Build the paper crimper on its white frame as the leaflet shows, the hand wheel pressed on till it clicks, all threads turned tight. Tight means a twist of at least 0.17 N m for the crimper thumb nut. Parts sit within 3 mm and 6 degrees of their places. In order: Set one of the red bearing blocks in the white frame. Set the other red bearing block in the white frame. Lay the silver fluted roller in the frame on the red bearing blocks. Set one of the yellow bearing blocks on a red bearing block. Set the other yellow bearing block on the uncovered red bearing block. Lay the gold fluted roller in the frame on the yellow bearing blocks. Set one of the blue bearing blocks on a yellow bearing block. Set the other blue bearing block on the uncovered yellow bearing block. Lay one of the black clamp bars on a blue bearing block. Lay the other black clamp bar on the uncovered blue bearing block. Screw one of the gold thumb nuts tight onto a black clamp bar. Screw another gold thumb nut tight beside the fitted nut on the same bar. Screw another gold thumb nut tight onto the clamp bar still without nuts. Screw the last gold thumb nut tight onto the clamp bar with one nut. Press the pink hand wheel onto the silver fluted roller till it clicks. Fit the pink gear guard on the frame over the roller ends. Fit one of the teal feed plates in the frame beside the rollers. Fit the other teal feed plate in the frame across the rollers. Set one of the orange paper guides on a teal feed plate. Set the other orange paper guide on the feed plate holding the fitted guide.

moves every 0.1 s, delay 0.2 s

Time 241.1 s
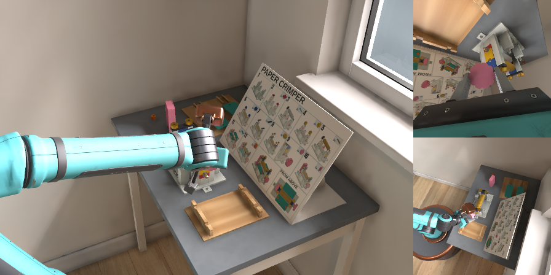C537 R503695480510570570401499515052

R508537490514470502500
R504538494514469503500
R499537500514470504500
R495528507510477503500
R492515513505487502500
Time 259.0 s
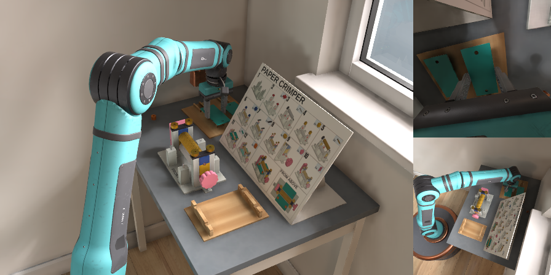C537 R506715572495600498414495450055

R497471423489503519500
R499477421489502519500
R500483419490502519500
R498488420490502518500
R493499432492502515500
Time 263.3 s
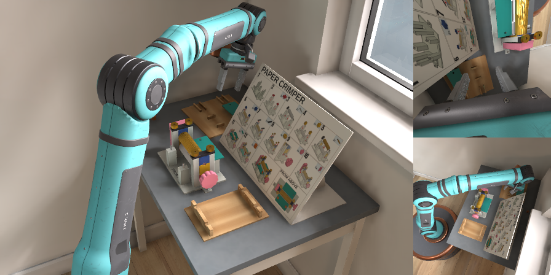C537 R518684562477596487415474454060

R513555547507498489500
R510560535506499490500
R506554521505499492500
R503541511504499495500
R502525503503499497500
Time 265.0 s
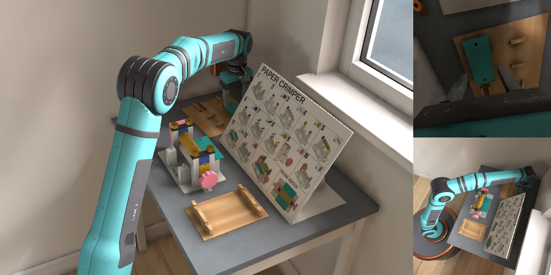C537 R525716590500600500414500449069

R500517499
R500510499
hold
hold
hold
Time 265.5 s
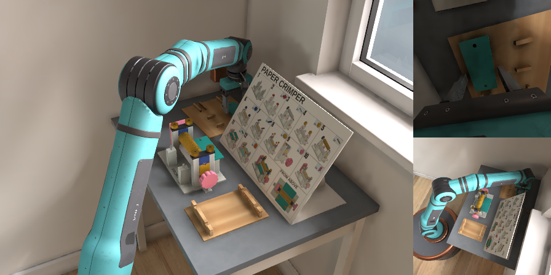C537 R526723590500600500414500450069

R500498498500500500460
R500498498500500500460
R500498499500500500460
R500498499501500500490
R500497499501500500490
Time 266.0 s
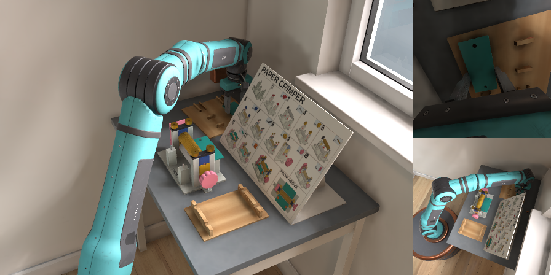C537 R526723590500600500414500450055

R500488498500500500490
R497477496500500500500
R487462486501500499500
R475453474502500498500
R464451461502500496500
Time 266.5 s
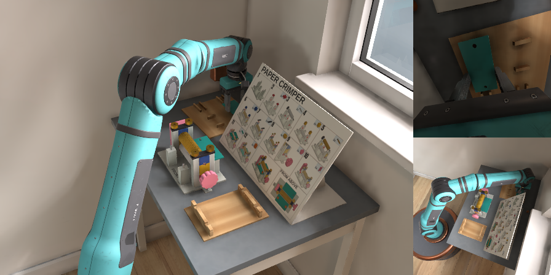C537 R525720590500600500414500450055

R458456453502501496500
R457462448502501495500
R457466445503501495500
R458469442503501495500
R460472440503501495500
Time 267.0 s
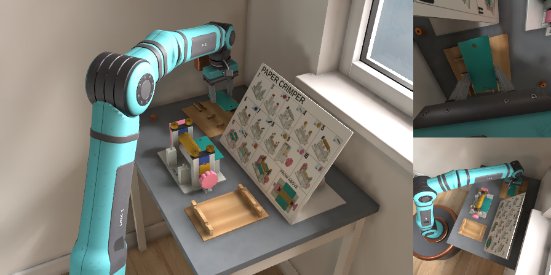C537 R511701574505600503413506450055

R461476438504501494500
R462480437504501492500
R463485435505501491500
R464489435506502489500
R467495435507502487500
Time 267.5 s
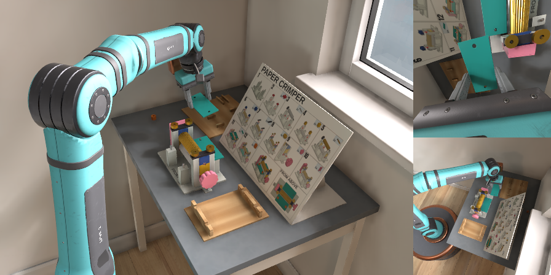C537 R493690547515598509414518452055

R471499438508502485500
R478505446507502485500
R484510455507502487500
R490516466505502489500
R493520473505502491500
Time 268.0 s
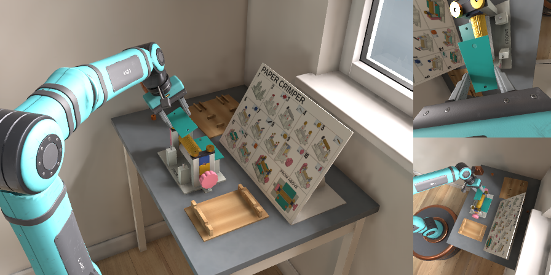C537 R479688520536592519419540458055

R497526483503501494500
R500530490
R501529496
R500524498500500499500
R499513499
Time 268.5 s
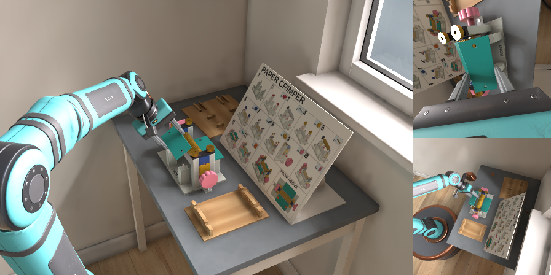C537 R476698509547585523424553463055

hold
hold
hold
R500501499
R499504499
R499506499
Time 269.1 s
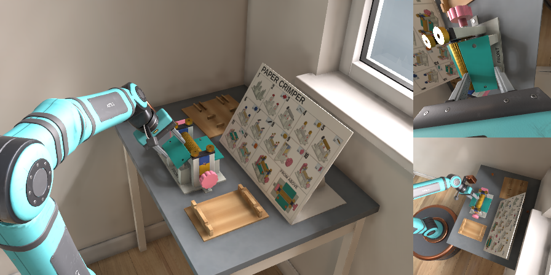C537 R476705509548585523424553463055

R499507499
R500506499
R500505499
R500503499
hold
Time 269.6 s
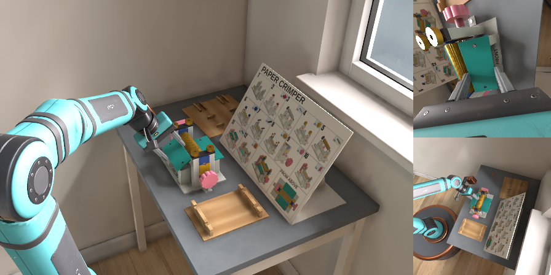C537 R476708508548585523424553463055

hold
hold
R499500499500500500510
R499500499500500500505
hold
hold
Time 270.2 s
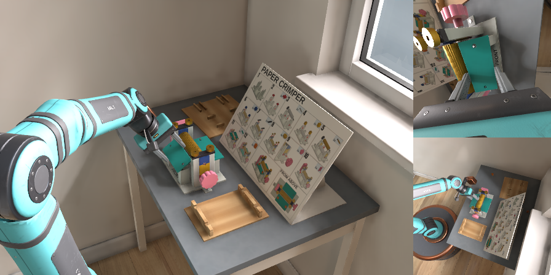C537 R476709508548585523424553463058

R497494498
R493486496
R484474498500504502500
R474461503499511504500
R468460518498520507500
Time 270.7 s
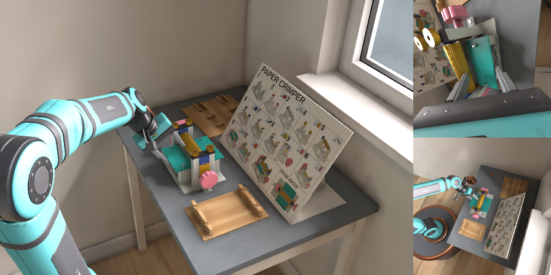C537 R475706508548585523424553463060

R468469538497528510500
R472485555497534512500
R476498565498538514500
R480507569500540515500
R482513570503542515500
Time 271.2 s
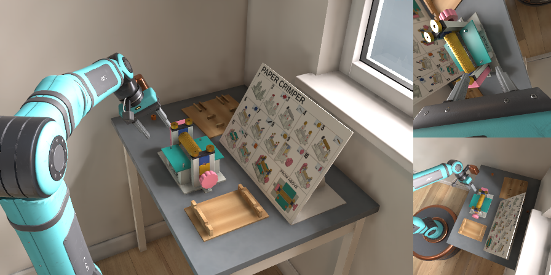C537 R463694519543590507411543488060

R485518569505542515500
R487521569507542514500
R489524569508541513500
R490526569509538512500
R492529565509534510500
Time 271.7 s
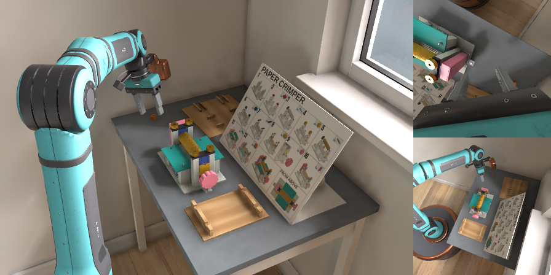C537 R455700550519598490415521548060

R494532559509529507500
R495531546507522505500
R497526530505514503500
R499516514504507501500
R500507504
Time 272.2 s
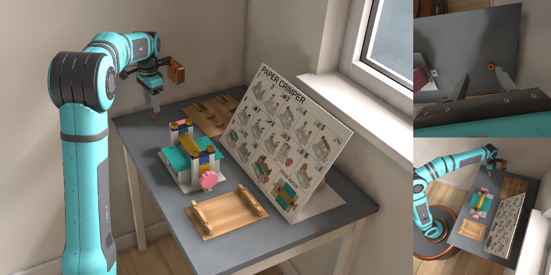C537 R451715580501600498450502586060

hold
hold
hold
R499503499500500500471
R499508499
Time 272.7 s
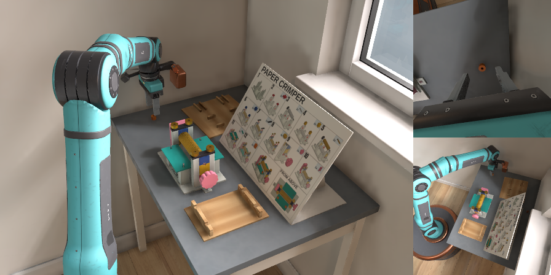C537 R451718582500600500453500588060

R499516499
R500520499500499500500
R500518499
R500512499
R500505499
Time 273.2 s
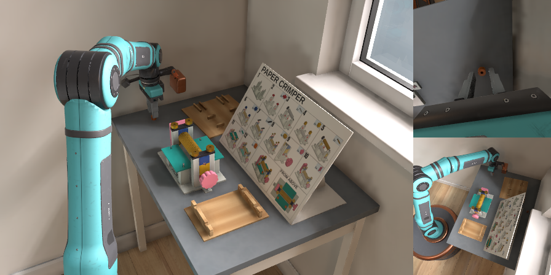C537 R451725582500600500453500588031

R500501499
hold
hold
R500498499500500500469
hold
hold
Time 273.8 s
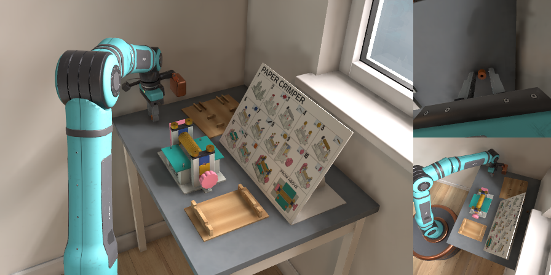C537 R451727582500600500452500588031

hold
R500497499
R500490498
R500479495
R501464484
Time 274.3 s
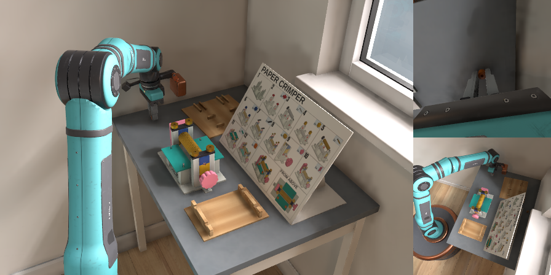C537 R451727582500600500452500588016

R503453470
R505448457500499500500
R506450448500496500500
R508454444500490500500
R509458441499484500500
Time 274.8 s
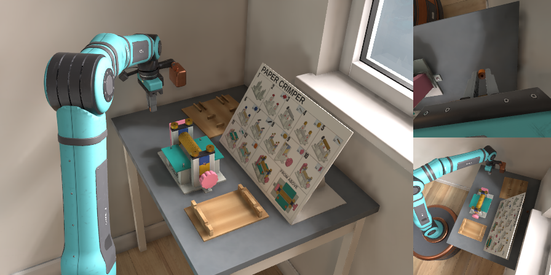C537 R452710571500600500452500588016

R512461439499478500500
R513465437499475500500
R517471434500473500500
R519478435500472500500
R521488440500474500500
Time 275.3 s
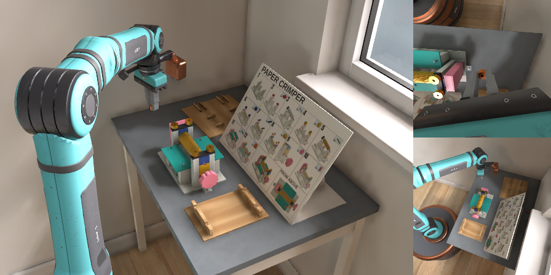C537 R457692545500600500429500570016

R521498448500478500500
R522510458499482500500
R522519466499484499500
R520529477500486499500
R516534485500489499500
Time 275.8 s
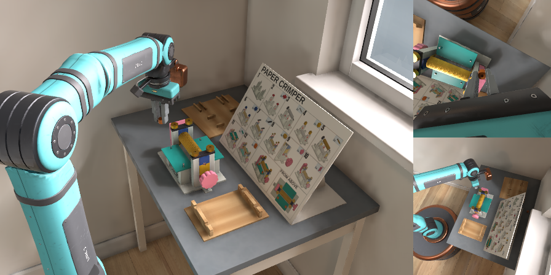C537 R467691521500600500408499540016

R510532493500493500500
R505524497
R501513498
hold
hold
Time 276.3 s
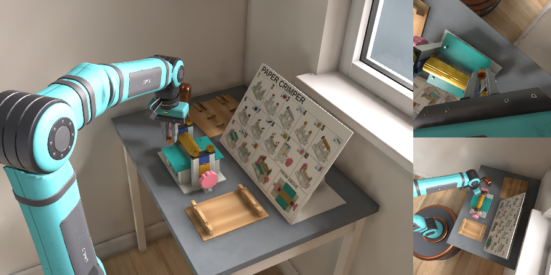C537 R472704516500600500404500528016

hold
R500503500
R500506500501500500500
R500508500
R500508499
R500508499
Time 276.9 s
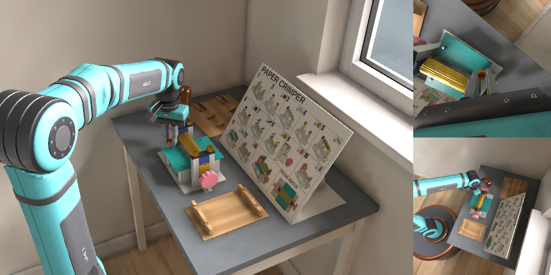C537 R472706516500600500404500528016

R500508499
hold
hold
hold
R500499499500500500511
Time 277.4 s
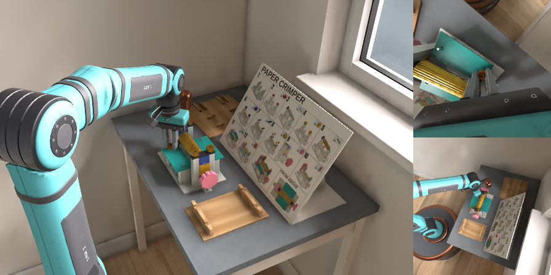C537 R472710517500600501404500528016

hold
hold
hold
R500497499
R499489499
R499478499
